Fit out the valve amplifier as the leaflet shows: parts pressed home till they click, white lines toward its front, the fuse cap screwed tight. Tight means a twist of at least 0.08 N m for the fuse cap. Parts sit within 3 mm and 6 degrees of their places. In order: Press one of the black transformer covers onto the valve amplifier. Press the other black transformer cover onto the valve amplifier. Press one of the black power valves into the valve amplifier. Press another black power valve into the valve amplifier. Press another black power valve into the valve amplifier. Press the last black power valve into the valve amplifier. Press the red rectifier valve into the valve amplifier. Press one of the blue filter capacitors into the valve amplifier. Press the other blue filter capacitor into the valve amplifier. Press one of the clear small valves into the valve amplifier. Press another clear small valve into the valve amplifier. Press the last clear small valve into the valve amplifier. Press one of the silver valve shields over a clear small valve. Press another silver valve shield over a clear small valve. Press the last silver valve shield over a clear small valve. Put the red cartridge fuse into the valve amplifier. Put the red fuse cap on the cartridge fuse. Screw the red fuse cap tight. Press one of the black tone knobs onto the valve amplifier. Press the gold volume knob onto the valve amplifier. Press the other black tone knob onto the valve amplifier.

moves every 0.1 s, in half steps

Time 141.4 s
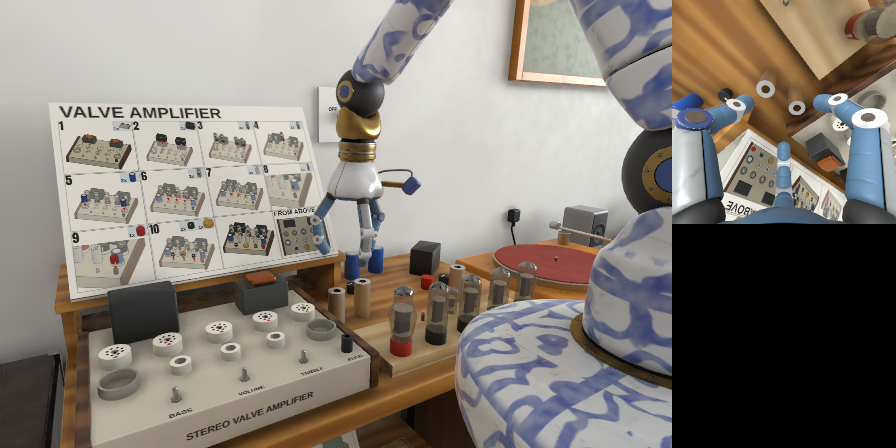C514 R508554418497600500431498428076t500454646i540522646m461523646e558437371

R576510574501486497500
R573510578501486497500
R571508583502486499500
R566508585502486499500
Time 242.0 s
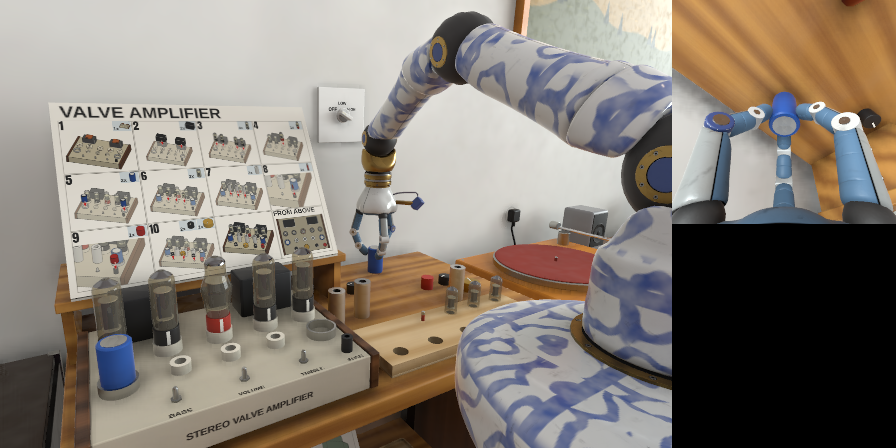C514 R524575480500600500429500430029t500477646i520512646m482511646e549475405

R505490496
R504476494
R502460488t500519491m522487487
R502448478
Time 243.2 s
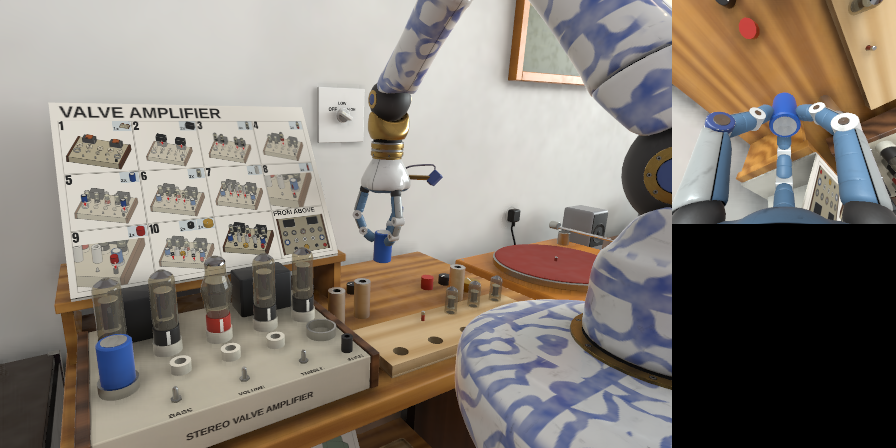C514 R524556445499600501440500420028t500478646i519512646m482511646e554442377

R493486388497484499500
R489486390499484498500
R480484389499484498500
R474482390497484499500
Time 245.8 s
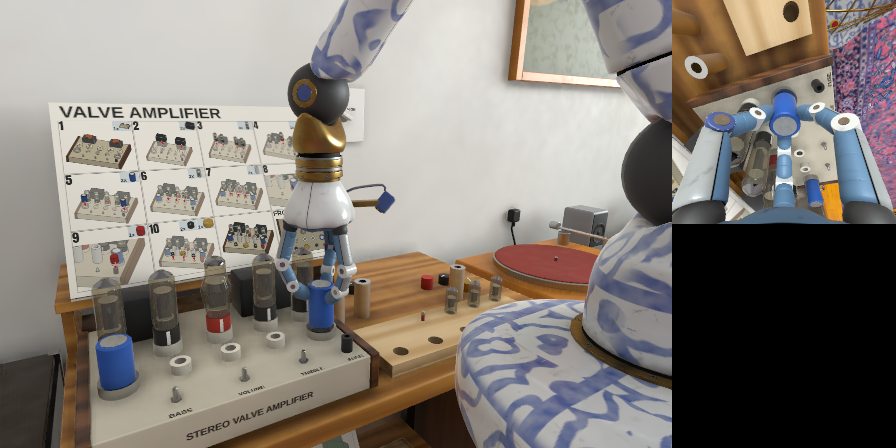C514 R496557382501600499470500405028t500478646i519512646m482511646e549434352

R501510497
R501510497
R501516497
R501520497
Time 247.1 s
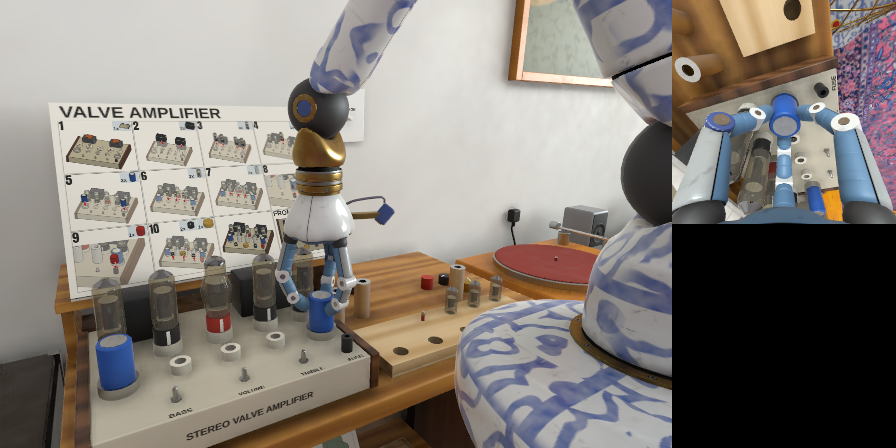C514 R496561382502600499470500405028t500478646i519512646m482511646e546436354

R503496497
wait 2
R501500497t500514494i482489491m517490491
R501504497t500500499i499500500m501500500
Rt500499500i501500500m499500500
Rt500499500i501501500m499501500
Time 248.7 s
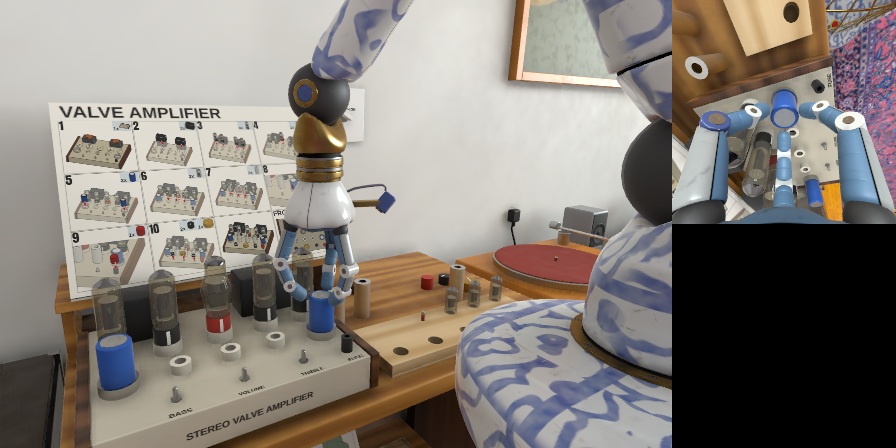C514 R496555382501600500470500405037t500474647i523514647m478513647e550434352

R518454506500502500500t500504498i495497498m504497498
R533472517t500510496i487492494m513492494
R554492532500504500500t500502499i497498499m503499499
R574508543500508500500t500505499i493496498m507496498
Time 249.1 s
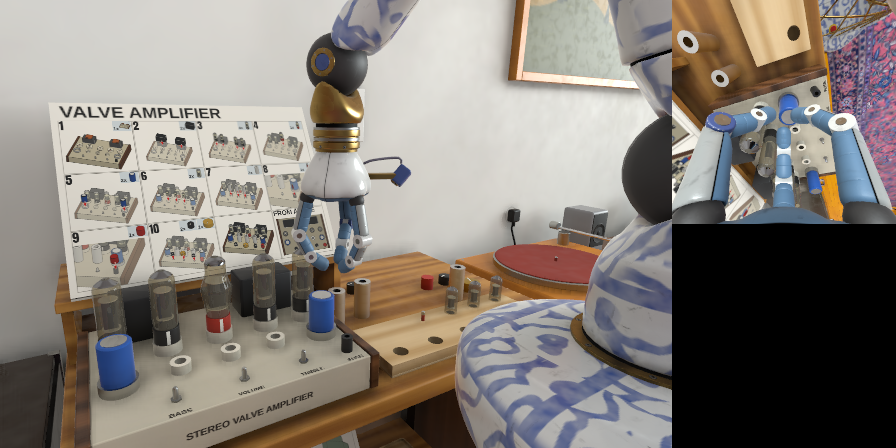C514 R501548385501600499468500405020t500481644i515509644m485508644e558431350

R585516549502510499500t500496502i506503503m494504503
R589520552502512499500
R591520553500512500500t500496502
R591520553500512500500
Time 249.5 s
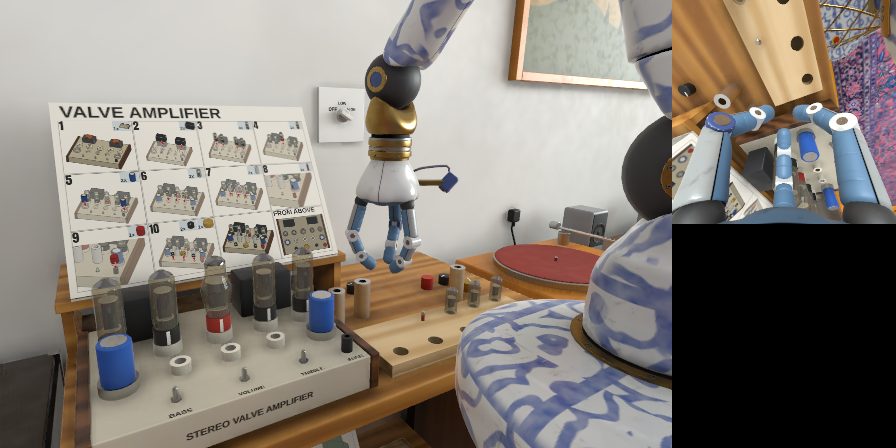C514 R519552397500600499461500408026t500479646i518510646m482510646e564430353

R591520553502512499500
R589520552502512499500
R586520551502510499500e486518556
R580520547502508499500
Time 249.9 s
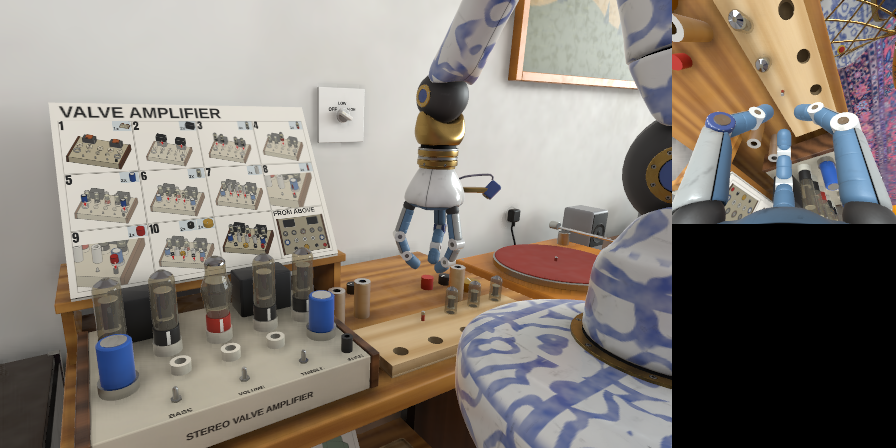C514 R541556411499600499452499412029t500478647i519511646m481511646e567430359

R563526537502506499500
R545534525
R525530513
R510522502
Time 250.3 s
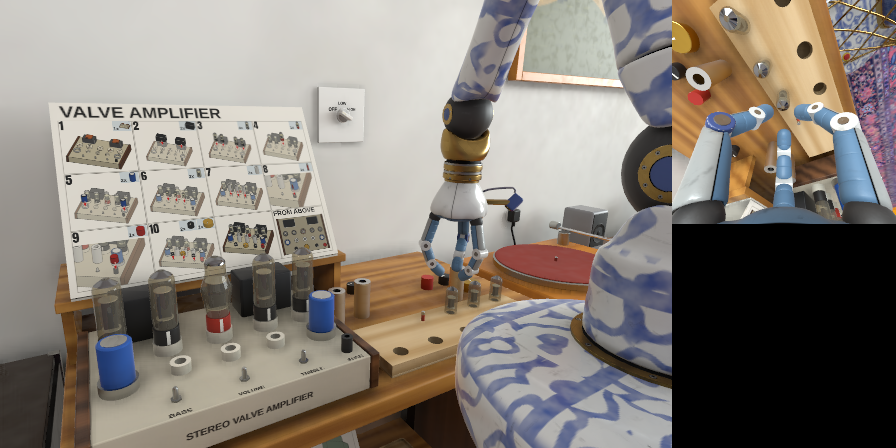C514 R551563417499600499450499414029t500478647i519511646m481511646e567433366

R503514497
R501506497
hold
R501502497
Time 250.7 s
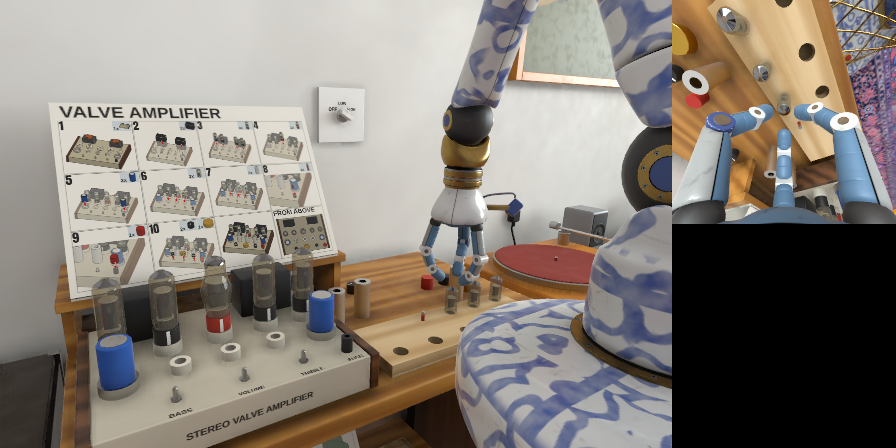C514 R551564417500600500450500414029t500478647i519511646m481511646e566434368

hold
hold
hold
R501508497
R501518497
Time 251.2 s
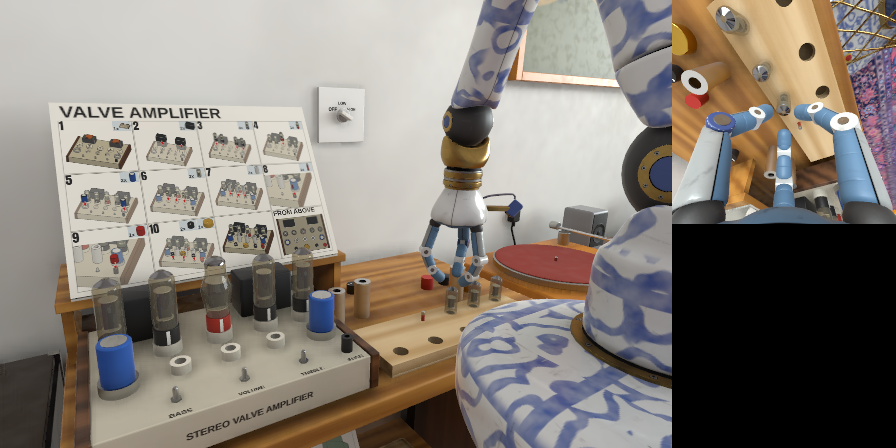C514 R551565417500600500450500414029t500478647i519511646m481511646e566434368

R501526497
R502530499
R503528497
R501522497502502499500t500503500i498499500m502499500
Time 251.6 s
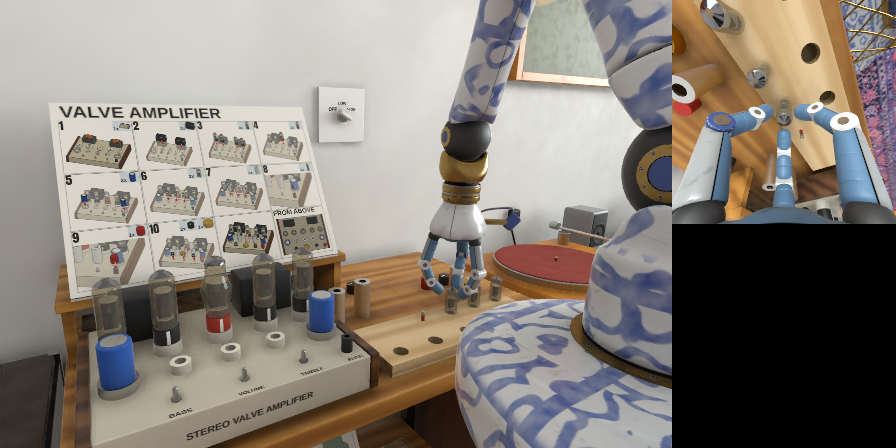C514 R551571417500600500450500414029t500478647i519511646m481511646e564437373

R501514497t500505500i496498500m504498500
R501506497500500500500t500505500
Rt500505500i496498500m504498500
R501502497t500501500i499500500m501499500
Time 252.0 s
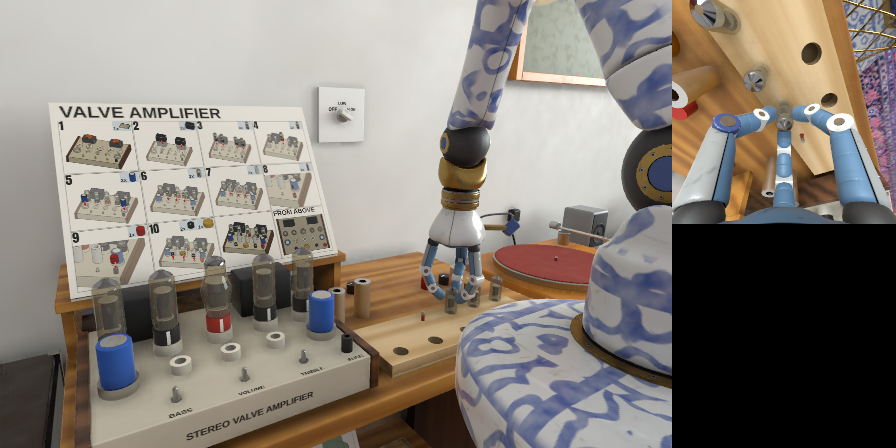C514 R551573417500600500449500414021t500482647i516509646m484510646e563438375

Rt500507497i492495496m508495496
Rt500513493i483490490m516490490
Rt500512494i485491492m515491492
Rm514492493
Rt500511494i486492492m514492492
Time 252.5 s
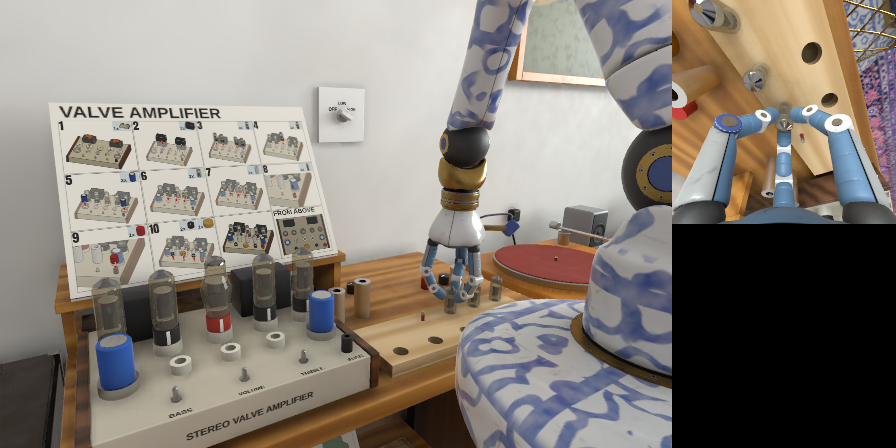C514 R551573417500600500449500414016t500485646i514508645m486508645e563438375

R503490497t500512494m515492492
R503476497
R501460497
R501444497i485491491m515491491
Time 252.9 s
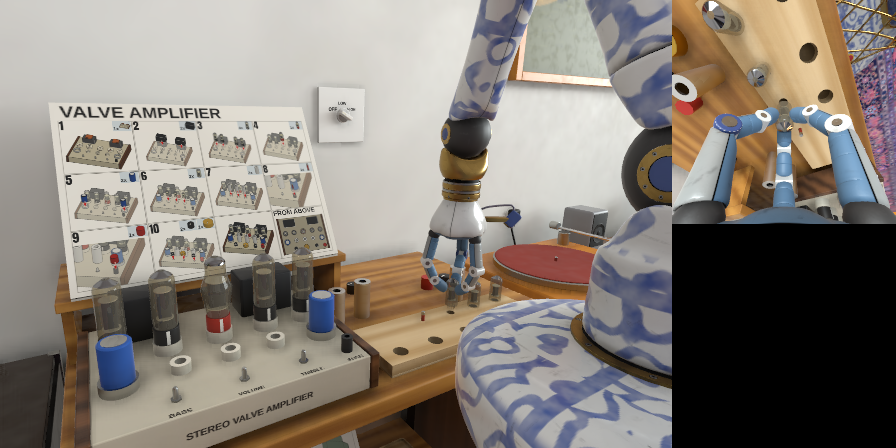C514 R551568417500600500449500414015t500485646i514508645m486508646e565435370

R496432495t500513493i484490490m516490490
R487428490t500514493i482489489m518489489
R464434476500502500500
R441446462500504500500
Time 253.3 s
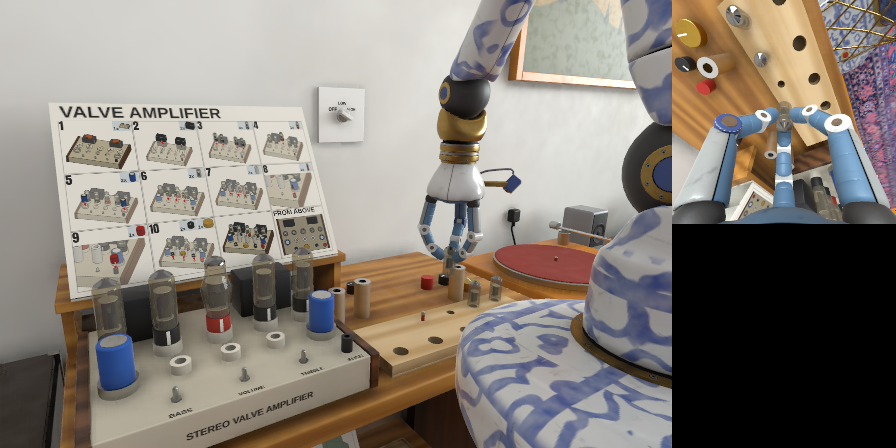C514 R547553415500600500449500414015t500485646i514508645m486508645e570430357

R422464452500506500500
R411478446498506501500
R407486443498506501500
R406488441498508501500
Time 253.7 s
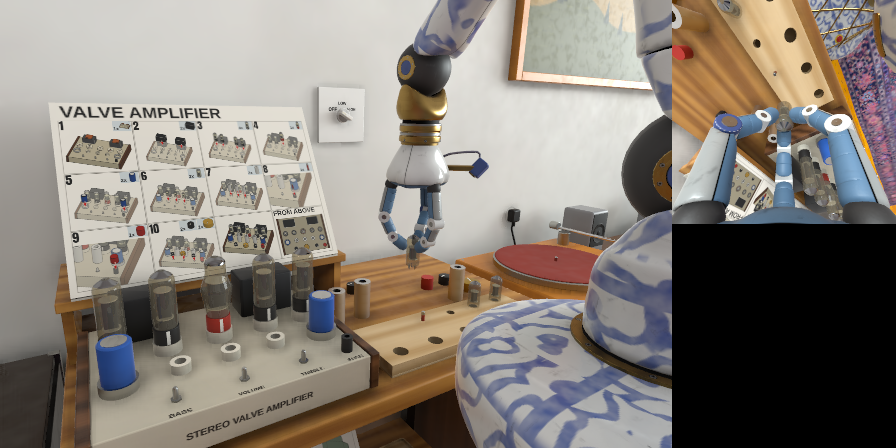C514 R529547404501600501445501417015t500485646i514508645m486508645e569428351

R405490442498508501500
R406490441499508503500
R406490441499508503500e437518515
R406490441499508503500
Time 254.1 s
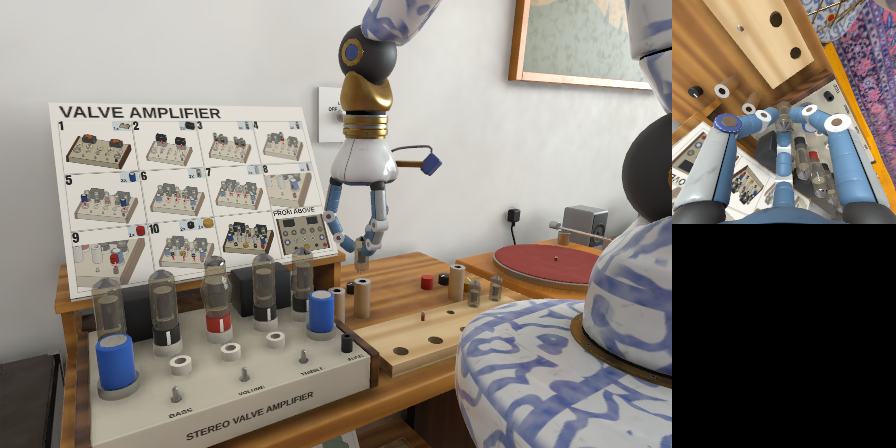C514 R508544392500600500439501420015t500485646i514508645m486508645e562429349

R405492442498508501500
R407490443498510501500
R409490442501508502500
R409490442501508502500
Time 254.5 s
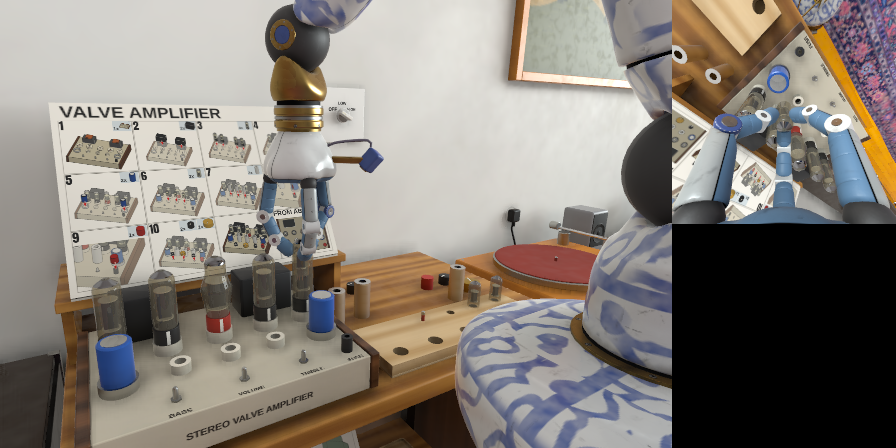C514 R490542381501600500435501424015t500485646i514508645m486508645e552432348

R407492443499508503500
R407494443499508503500
R409500442499506503500
R415512446499506503500
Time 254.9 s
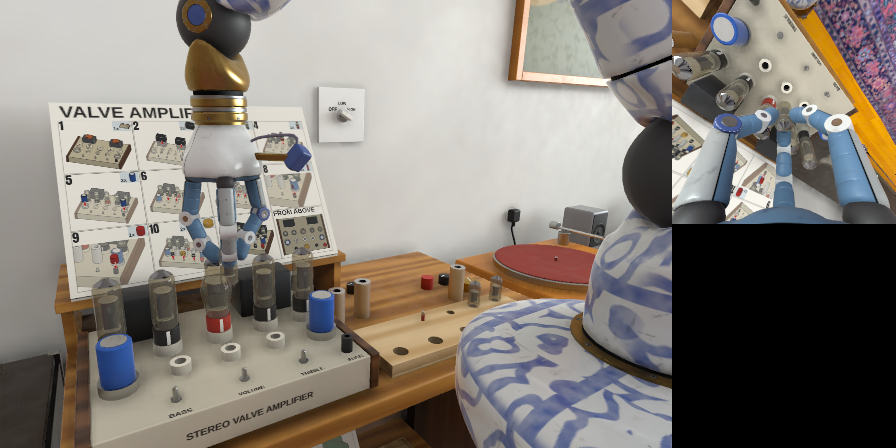C514 R467540367501600500430501428015t500485646i514508645m486508645e539438346

R435532458
R455548471501502502500
R479556485e446546510
R493560494
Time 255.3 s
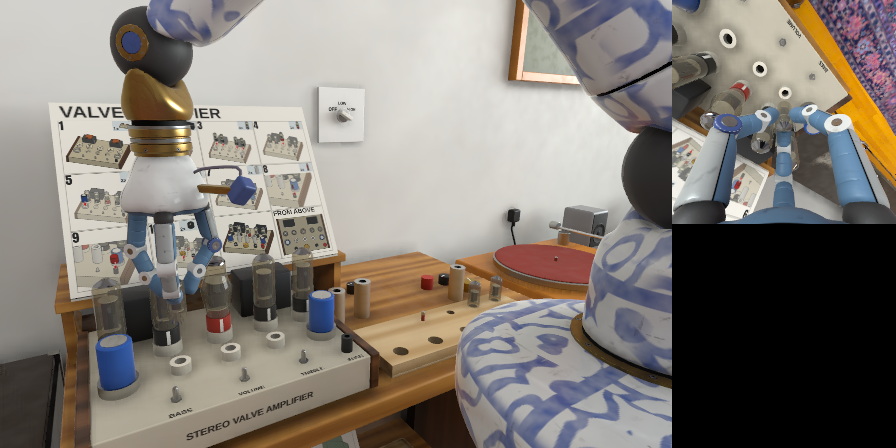C514 R456549360501600500429501430015t500485646i514508645m486508645e528445345

R501546497
R504530498
R504518498
R502510499
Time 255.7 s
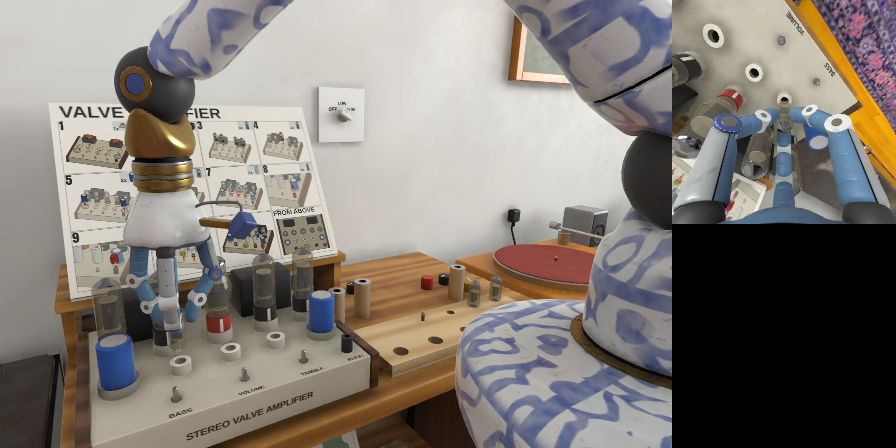C514 R455556360500600500429500430015t500485646i514508645m486508645e526448345

R502506499
R503504497
hold
hold
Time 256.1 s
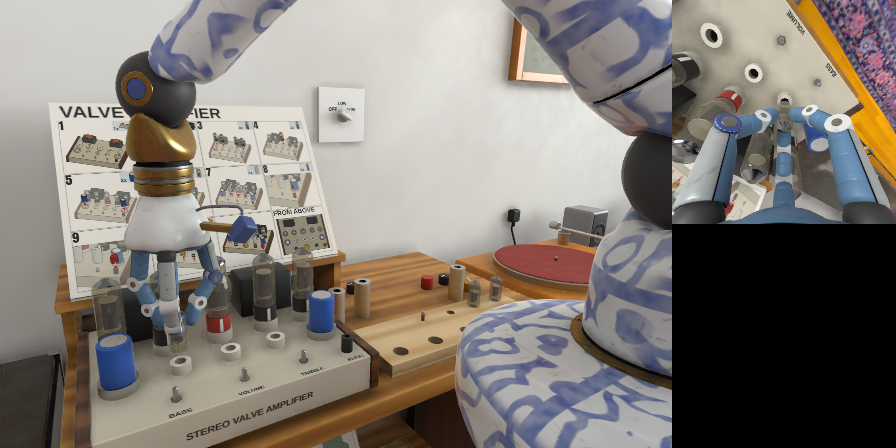C514 R456557360500600500429500430015t500485646i514508645m486508645e525448345

hold
R503504497
R504508494501500502500
R504510494
R503510497
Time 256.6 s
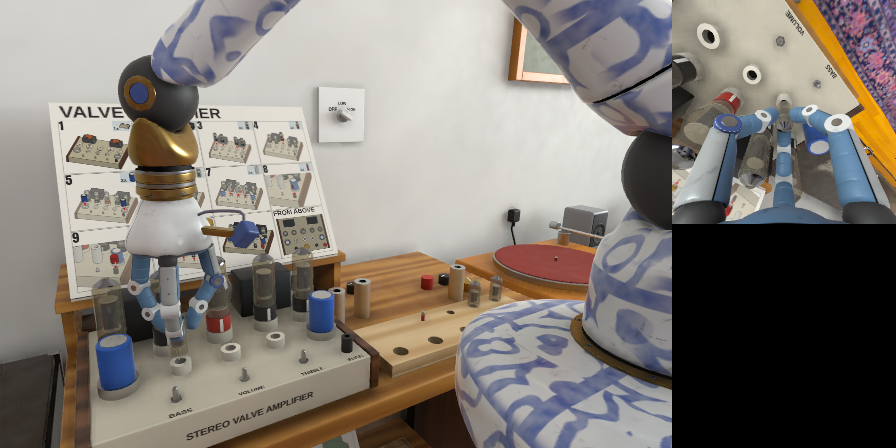C514 R456558360499600500429500430015t500485646i514508645m486508645e525448345

R501512497
R501514497
R503516497
R503520497
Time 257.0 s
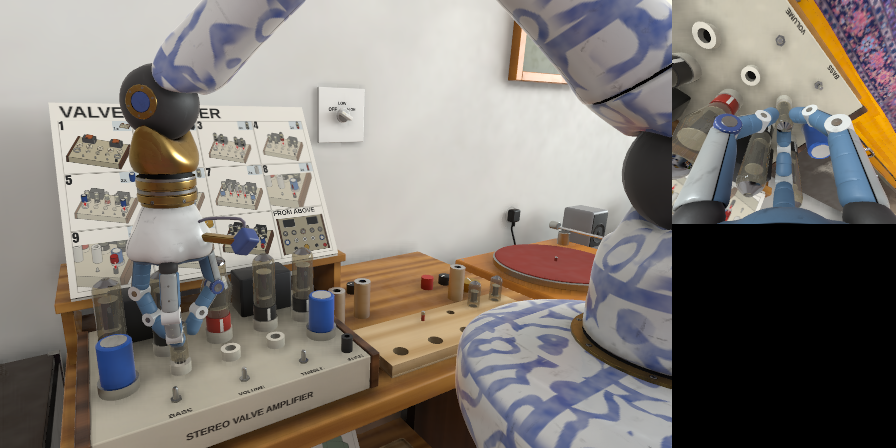C514 R456560360499600501429500430015t500485646i513507645m486508645e524449345

R503524497
R503526497t500515492m519490489
Rt500516492i481489488m519489488
Ri480489488m520489488
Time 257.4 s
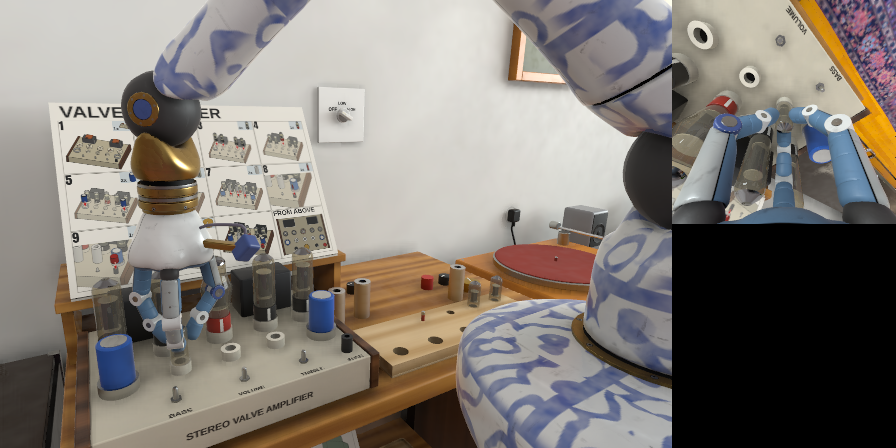C514 R456562360499600501429499430014t500486645i513507645m486508645e524450345

Rt500517491i480488487m521488487
Ri479488487
R503516497
R503506497i479488486m522488486
R503496497
R503496497
hold
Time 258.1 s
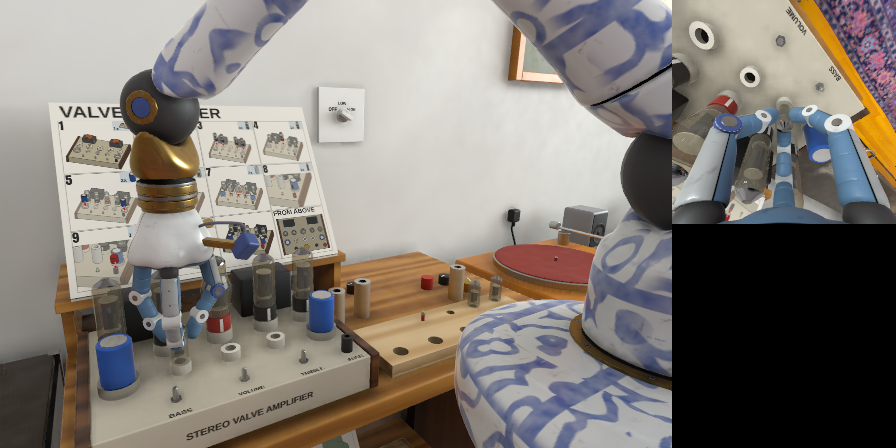C514 R456561360499600500429500430015t500485645i513508645m486508645e524449345

hold
R501502497t500509496i489494494m511494494
R501504497t500501500i499500500m501500500
Rt500499500i501500500m499500500
R503506497t500498500i501501500m499501500
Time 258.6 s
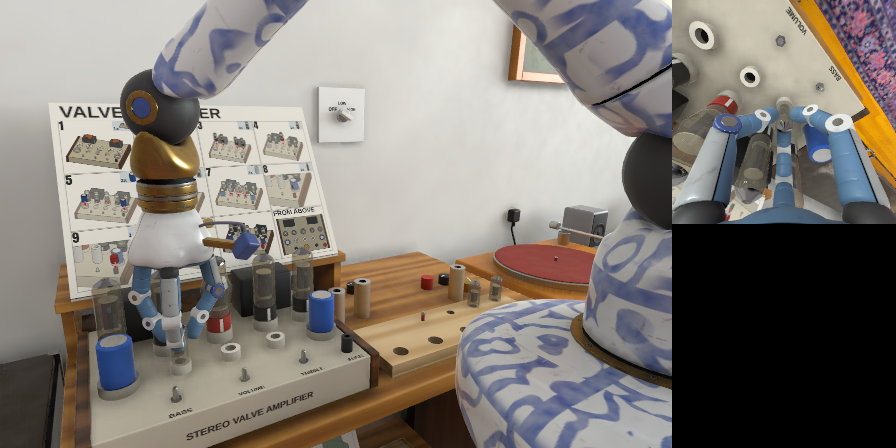C514 R456561360499600500429500430017t500484646i514508645m485508646e524449345

Ri501501500m499501500
Rt500499500m499501500
R501502497
hold
R501494497
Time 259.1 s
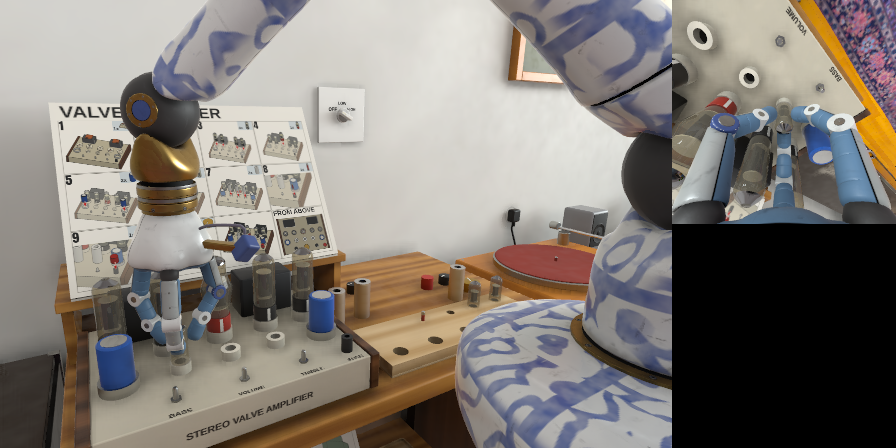C514 R456562360499600500429500430021t500482646i515509646m484510646e524450345

R501480497m501499500
R503460497t500499500i501500500m499500500
R503440497
R513434501t500497500i502501500
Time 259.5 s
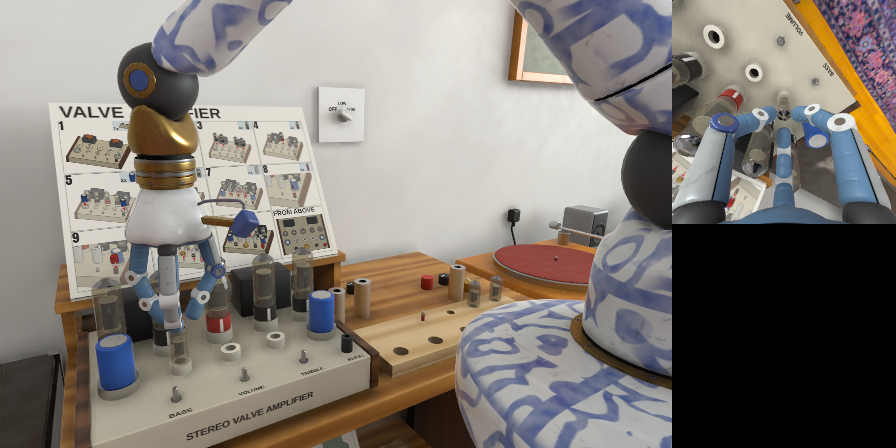C514 R456553360499600500429499430022t500482646i516509646m483509646e528446345

R529442507t500497500i502501500m498501500
R551458513i503502501m498501501
R576476522501498497500t500498501m498501501
R594494528501496497500
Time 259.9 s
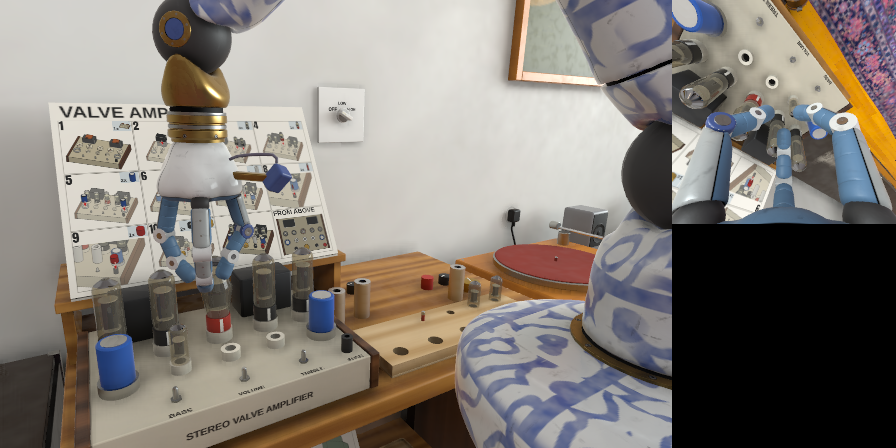C514 R466544364499600501429500430027t500479646i519511646m481511646e539438345

R602506531499496498500
R603512533499496498500
R603516533501494497500
R603516533501494497500
